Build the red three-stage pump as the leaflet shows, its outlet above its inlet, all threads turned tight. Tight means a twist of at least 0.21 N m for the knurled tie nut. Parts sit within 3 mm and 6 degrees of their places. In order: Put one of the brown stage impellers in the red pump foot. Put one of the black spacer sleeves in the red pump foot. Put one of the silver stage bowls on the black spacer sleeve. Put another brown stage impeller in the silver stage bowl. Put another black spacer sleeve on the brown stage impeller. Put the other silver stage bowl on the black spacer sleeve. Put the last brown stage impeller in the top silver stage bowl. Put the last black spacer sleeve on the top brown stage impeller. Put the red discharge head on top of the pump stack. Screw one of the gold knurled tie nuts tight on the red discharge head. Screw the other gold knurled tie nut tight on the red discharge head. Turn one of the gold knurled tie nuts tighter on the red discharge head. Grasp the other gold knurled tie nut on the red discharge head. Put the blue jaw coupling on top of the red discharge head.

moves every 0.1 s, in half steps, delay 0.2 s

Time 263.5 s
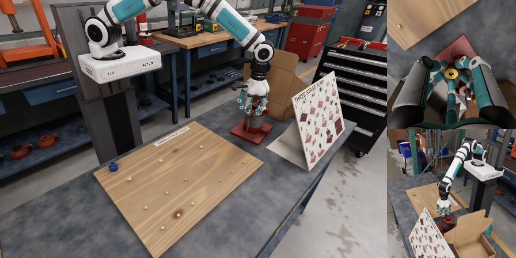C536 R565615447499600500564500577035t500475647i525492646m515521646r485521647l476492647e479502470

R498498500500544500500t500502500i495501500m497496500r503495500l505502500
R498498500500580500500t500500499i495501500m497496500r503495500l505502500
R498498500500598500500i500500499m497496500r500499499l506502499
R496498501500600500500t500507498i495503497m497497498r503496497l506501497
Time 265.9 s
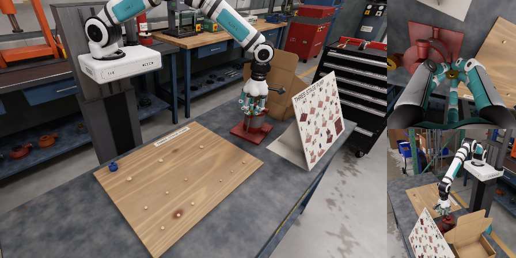C536 R565615447500600500401500484022t500482646i516490646m513516646r495519647l485490646e479503470

Rt500509496i491507495m489491494r503482492l511507494
R498496500500502500500t500503499i497504499m496497498r500494498l504502498
R496496501500504500500t500499500i501500500m500500499r499500500l500499500
Rm500500499
Rt500499499i501500499m500501499r499500499l500499499
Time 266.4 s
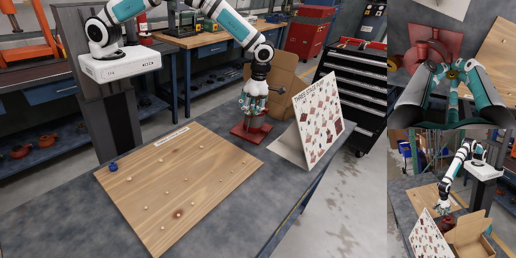C536 R566615447499600500401499485024t500482647i516490646m513516647r494520647l486488646e479503470

Rl499500500
Rt500497500i503500500m501502500r498502500l497499500
Rt500493500i507500500m502505500r494504500l493500500
Rt500495500i507501500r493502500l492502500
Ri504502501r494500500l494504501
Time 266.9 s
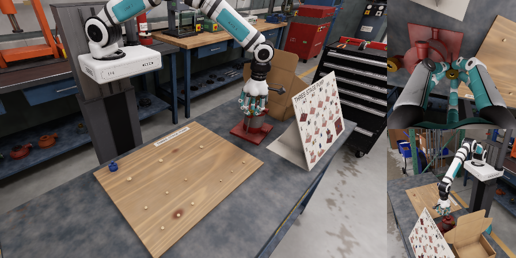C536 R565615447500600500401500486028t500479646i519489646m515518646r493521647l484487646e479503470

Rm500500501r496498500l496503501
R498498500500492500500t500501500i500502501m499500501r498497500l499503501
R498498500500456500500i498502499m499499499r500497499l501502499
R498496498500416500500t500505498i493503497m496495497r504493497l507503497
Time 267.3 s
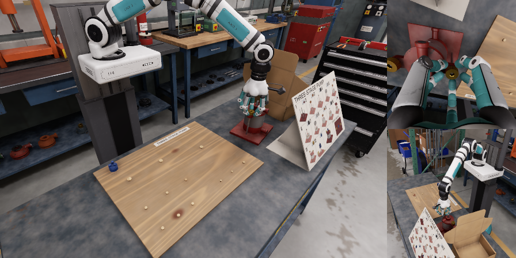C536 R565615447500600500401500486037t500474646i525491647m516522646r486522647l477491646e479503470

R498496498500400500500t500500501i499500500m499499500r501500500l500501500
R496498501500404500500t500499501r499501501l498500501
R496498501500440500500r498503502
R498496500500480500500r499501501
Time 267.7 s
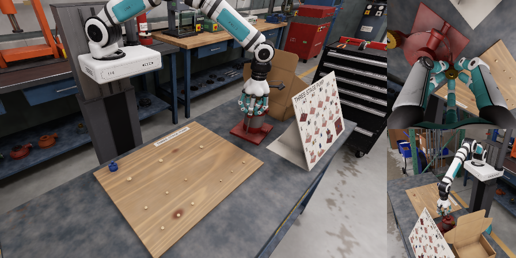C536 R565615446499600500421499438030t500477646i521493645m514519645r487518645l480493645e479503470

R498496498
hold
Rt500502500i499501500m499499500r501498500l501500501
R496498501t500505500i496502500m497496500r503495500l504501501
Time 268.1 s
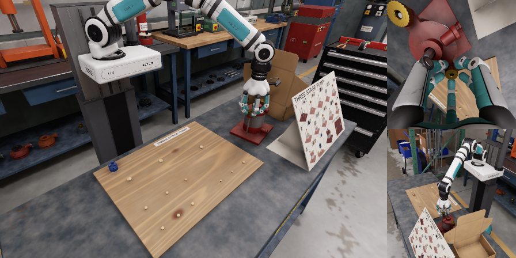C536 R565615446499600500441499419034t500475647i523492647m515520646r485520647l477493646e479503470

R496500501502502498500t500506500i495502500r504495500
R498498500t500506500i495501500m497496500r504495500l506502500
R498496500500504500500t500506500i495501500m497496500r501499499l506502499
R498498500t500502499i498501499m499498499r503497498l503501498
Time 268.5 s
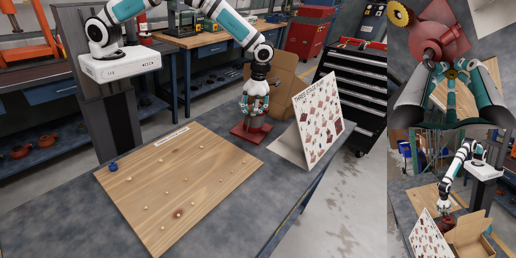C536 R565615446500600500440500420026t500480647i520494647m512517647r487517648l480493647e479503470

R498498500500502500500t500508495i489504494m493491494r509488492l512504493
R498498498500504500500t500514491i481506488m488483487r514480486l520506487
R498498498500506500500t500513492i483506489m489484489r513481488l519506489
R498496500500520500500i484506490m489485490r512482489l517506490
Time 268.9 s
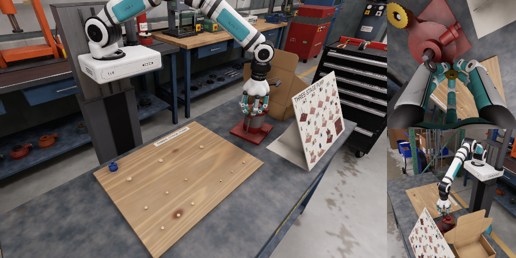C536 R565615447499600500438500421023t500482647i518494646m512516647r488517647l482494647e479503470

R498496500500538498500t500514492i482508489m488484489r512480487l520506488
R498496500500546498500t500516491i480509487m486483487r513478485l522506487
R498496500500542500500t500517490i478511485m483482485r513475483l524505485
R498496498500526500500i478512485m481483485r511474483l524502486
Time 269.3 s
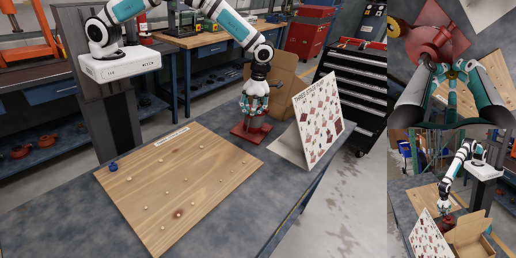C536 R565616447500600500424500435022t500482646i517492646m513514646r491518647l482496646e479503470

Ri479513485m480484485r510473483l525500486
Ri480514485m480485485l526499485
Ri481515485m479486485r509472483l526498485
R496496501500504500500
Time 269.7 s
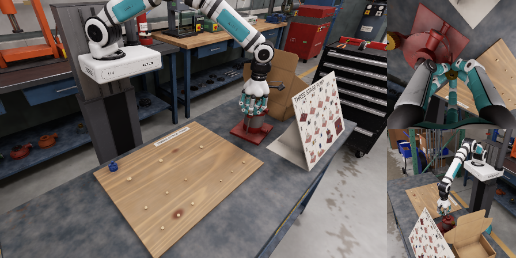C536 R565616446499600500415500448022t500483646i516492646m514513646r491518647l481498646e479503470

R498496500500522500500i481516485m478487485l527497484
R498496500500536500500
R496496501500526498500i481517485m477487485l527495484
Rm475489485r510473483l527494484
R496496501500504500500
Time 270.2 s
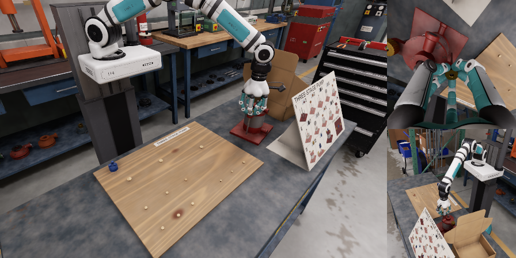C536 R565616446499600500408499460021t500483646i516492645m515512646r490517647l481498646e479503470

Ri482518485m474490485l528492484
hold
Rt500513493i484512489m480490488r510481488l522499488
R494496501500504500500t500504498i496503497m494497497r503491496l500509499
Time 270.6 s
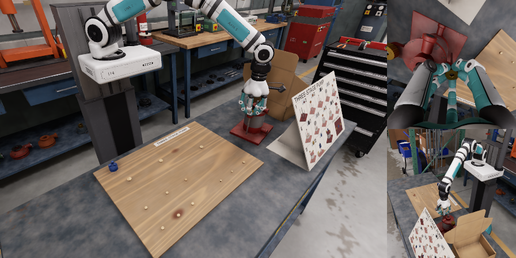C536 R565616446499600500407500463021t500483646i516492645m515512645r490517647l482496646e479503470

Rt500499500i501498501m501499500r501499499l490513503
R494496501500504500500t500498500m501500500l491512503
R494496501i501499500m501500500r500499499l493509502
Rt500499500i501499500m500501500l498503500
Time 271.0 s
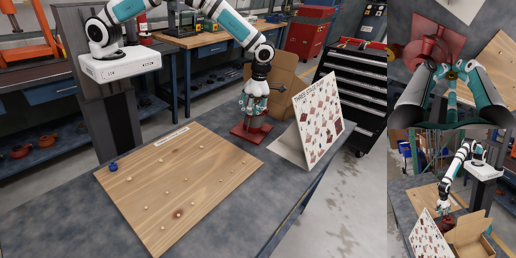C536 R566615446500600500407500464024t500483646i516493645m515513646r489520648l487487645e479503470

R496498501t500497500i503499499m501503499r498501499l497502499
Rt500493500i506499499m501507499r496503499l494500499
Rt500494500i506500500m500508500r495503500l495498500
Ri504501501m499505501r497501500l497497500
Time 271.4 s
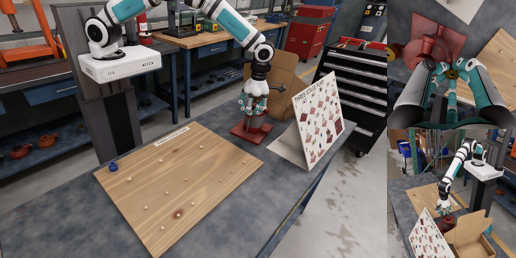C536 R565615446499600500406499465027t500480646i518491646m517514646r489520647l479496647e479503470

Ri502501501m498502501l500497500
R498494500
R498476500
R498452502500498500500
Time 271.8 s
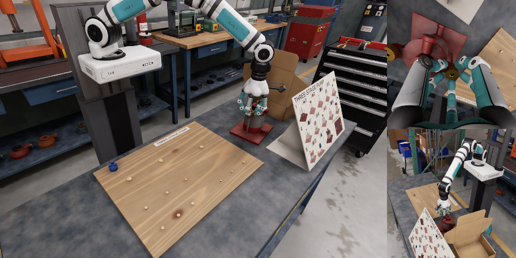C536 R565615447499600500406499465037t500474646i524491646m517521646r485522647l475493646e479503470

R505432511500490500500
R514426525500478498500
R534448548498458490500
R549480569494442483500
